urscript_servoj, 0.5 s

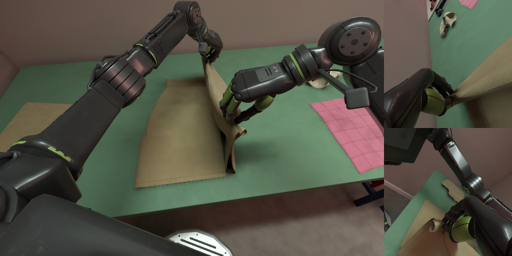R joints 69 26 -52 104 108 -81 -38, 373 13 1052, -7 22 -97, -35 91 22, 0, tips 16 41 123, 21 56 126, 4 54 125, -13 50 122, -28 52 109. L joints 76 13 -47 36 59 -62 -45, 731 167 945, 22 22 -95, -62 79 4, 3, tips 15 -39 123, 22 -57 126, 3 -56 125, -13 -51 121, -27 -52 109. Torso joints 412. Base. Head 18 53. Camera 95 23 1372, 56 19 -80, 31 -95 0
servoj([1.1978, 0.4601, -0.9114, 1.8122, 1.8778, -1.4135, -0.6583]) # right
rq_move(255) # right
set_thumb([0.016, 0.041, 0.123]) # right
set_index([0.021, 0.056, 0.126]) # right
set_middle([0.004, 0.054, 0.125]) # right
set_ring([-0.013, 0.050, 0.122]) # right
set_little([-0.028, 0.052, 0.109]) # right
servoj([1.3185, 0.2185, -0.8235, 0.6302, 1.0327, -1.0868, -0.7898]) # left
rq_move(248) # left
set_thumb([0.015, -0.039, 0.123]) # left
set_index([0.022, -0.057, 0.126]) # left
set_middle([0.003, -0.056, 0.125]) # left
set_ring([-0.013, -0.051, 0.121]) # left
set_little([-0.027, -0.052, 0.109]) # left
set_torso([0.412])
set_base([0.000, 0.000, 0.0000])
set_head([0.3168, 0.9309])

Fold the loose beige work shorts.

servoj([1.2022, 0.3995, -0.9851, 1.8437, 1.7780, -1.3837, -0.5891]) # right
set_thumb([0.017, 0.054, 0.118]) # right
set_index([0.021, 0.047, 0.122]) # right
set_middle([0.005, 0.051, 0.123]) # right
servoj([1.2398, 0.2976, -0.7843, 0.7564, 1.0657, -1.0620, -0.7918]) # left
rq_move(255) # left
set_thumb([0.017, -0.053, 0.118]) # left
set_index([0.021, -0.046, 0.122]) # left
set_middle([0.004, -0.052, 0.123]) # left
set_base([0.000, 0.000, 0.0001])
